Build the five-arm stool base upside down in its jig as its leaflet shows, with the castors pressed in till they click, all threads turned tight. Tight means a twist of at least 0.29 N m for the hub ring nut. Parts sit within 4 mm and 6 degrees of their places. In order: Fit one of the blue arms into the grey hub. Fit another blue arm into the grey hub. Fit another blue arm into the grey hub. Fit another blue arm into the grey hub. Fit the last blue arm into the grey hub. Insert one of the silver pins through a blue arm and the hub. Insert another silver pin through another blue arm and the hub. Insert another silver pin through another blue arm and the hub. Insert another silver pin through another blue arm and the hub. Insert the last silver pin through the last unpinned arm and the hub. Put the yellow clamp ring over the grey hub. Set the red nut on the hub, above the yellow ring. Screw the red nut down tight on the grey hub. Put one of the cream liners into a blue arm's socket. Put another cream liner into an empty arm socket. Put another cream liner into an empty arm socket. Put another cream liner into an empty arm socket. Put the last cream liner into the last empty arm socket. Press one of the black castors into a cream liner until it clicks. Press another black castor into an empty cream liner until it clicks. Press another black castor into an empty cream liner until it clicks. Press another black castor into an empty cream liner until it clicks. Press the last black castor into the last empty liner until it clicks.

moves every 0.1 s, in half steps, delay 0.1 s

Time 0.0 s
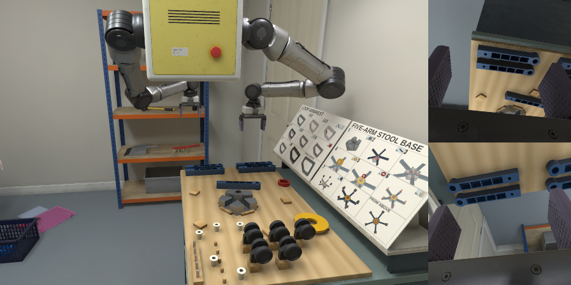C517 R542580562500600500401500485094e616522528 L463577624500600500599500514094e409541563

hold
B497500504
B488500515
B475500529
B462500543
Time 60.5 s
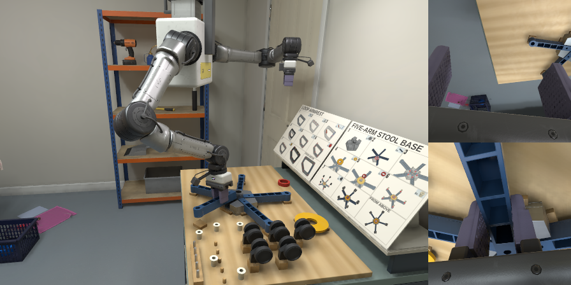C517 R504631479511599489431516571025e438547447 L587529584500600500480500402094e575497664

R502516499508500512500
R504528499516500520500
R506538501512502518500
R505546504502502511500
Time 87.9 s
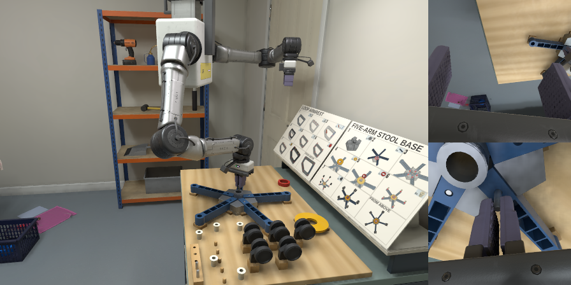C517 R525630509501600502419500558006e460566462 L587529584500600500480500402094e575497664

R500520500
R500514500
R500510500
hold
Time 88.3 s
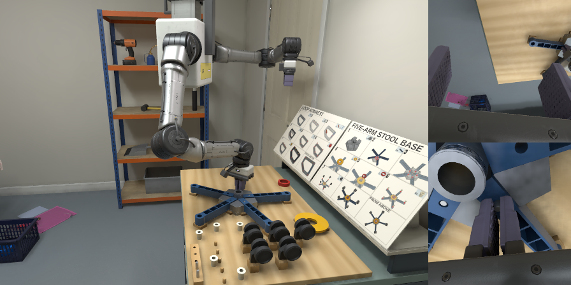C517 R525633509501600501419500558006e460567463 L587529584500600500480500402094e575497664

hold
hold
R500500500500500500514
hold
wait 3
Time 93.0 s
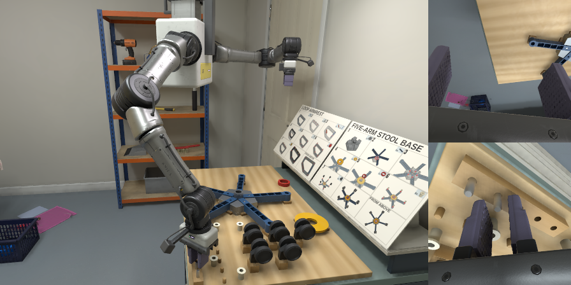C517 R487636405500600500419500558020e444526432 L587529584500600500480500402094e575497664

R501500502500500500480
hold
hold
hold
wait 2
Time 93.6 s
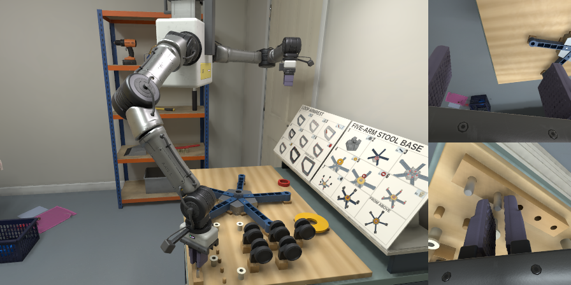C517 R487636405500600500419500558007e444526432 L587529584500600500480500402094e575497664

hold
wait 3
R499496498
R499484498
R500466500
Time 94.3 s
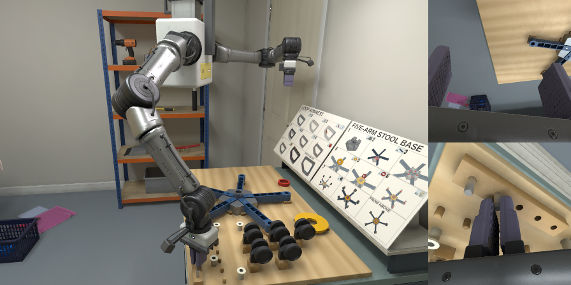C517 R487636405500600500419500558006e444524431 L587529584500600500480500402094e575497664

R502440506500498500500
R508422519500492500500
R516420545500480500500
R522432572500470500500
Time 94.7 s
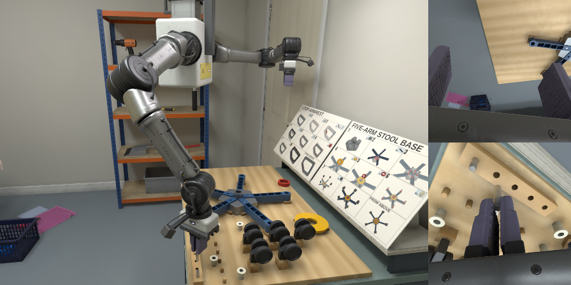C517 R488622408500600499416501554006e445506426 L587529584500600500480500402094e575497664

R526454591501464502500
R528472602503460501500
R530488605502458499500
R532498604500458500500
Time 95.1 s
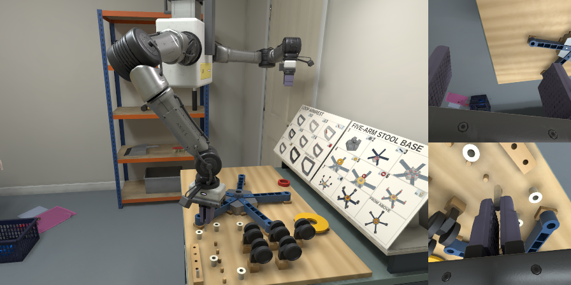C517 R494613428500600500404500529006e447500425 L587529584500600500480500402094e575497664

R532506604500458500500
R532510604500456500500
R532514604500456500500
R532516604502458499500
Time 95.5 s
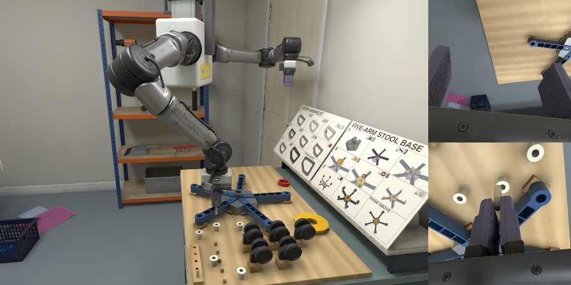C517 R501614451500600499400500496006e445516428 L587529584500600500480500402094e575497664

R531516602502458499500
R531516602500458500500e508594540
R531518602500458500500e516594545
R530520601500460500500e524588546
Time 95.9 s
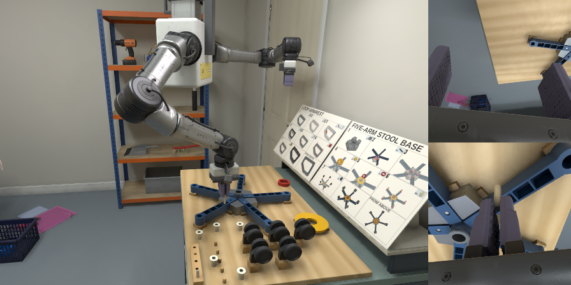C517 R508618473500600500406500465006e447536436 L587529584500600500480500402094e575497664

R526518584500466500500
R518518563500474500500
R508520533500486500500
R502520511
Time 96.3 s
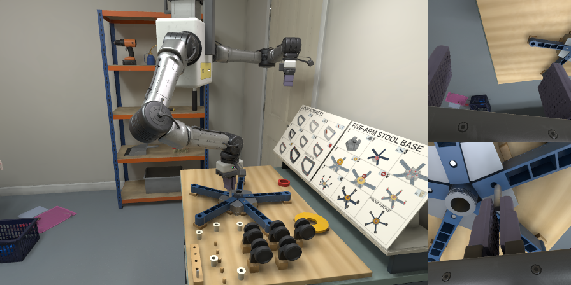C517 R513622490500600500417500444006e452548444 L587529584500600500480500402094e575497664

R500512500
hold
hold
hold
R499506498501500502500
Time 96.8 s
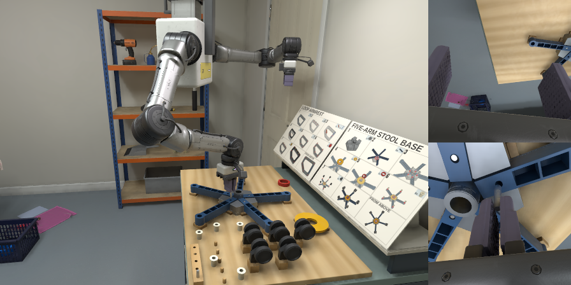C517 R513624490500600500417500444006e452548444 L587529584500600500480500402094e575497664

R497510499
R498514501
R498518501
R500524500
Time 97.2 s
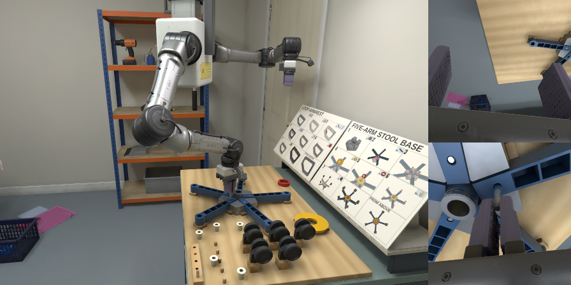C517 R512626490499600500417500444006e452550445 L587529584500600500480500402094e575497664

R503528501
R503524501
R500518500
R499514498
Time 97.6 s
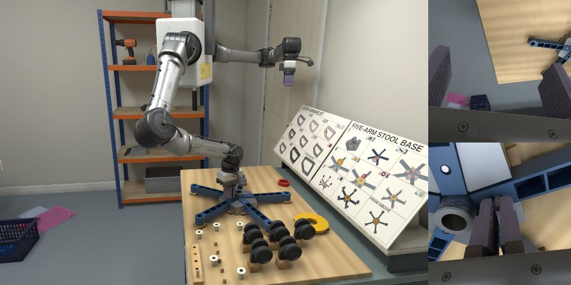C517 R513632490499600500417500444006e452552447 L587529584500600500480500402094e575497664

R500510500
R500506500
R500502500
hold
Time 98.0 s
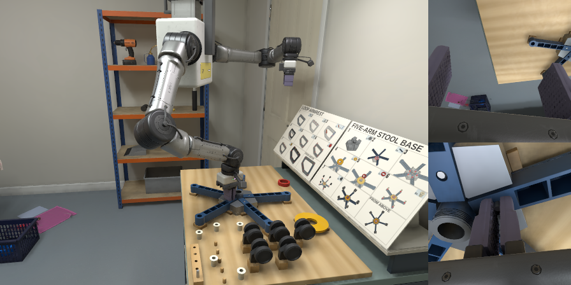C517 R513634490500600500417500444006e452552448 L587529584500600500480500402094e575497664

hold
R500500500501500502514
hold
R500500500500500500500
hold
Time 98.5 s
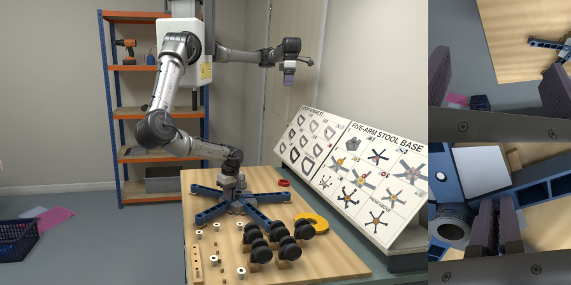C517 R513634490499600501417499444007e452552448 L587529584500600500480500402094e575497664

hold
hold
R499494498
R498482494
